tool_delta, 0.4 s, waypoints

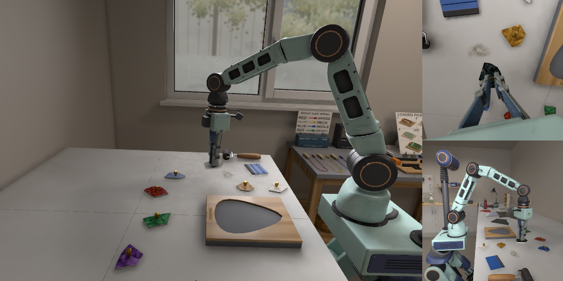R 27 365 895, -2 100 -1, 38 0 -92, 11. Base. Camera 450, 1 31 95, 100 -4 0

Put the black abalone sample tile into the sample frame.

R470609493500501561489 B500500500
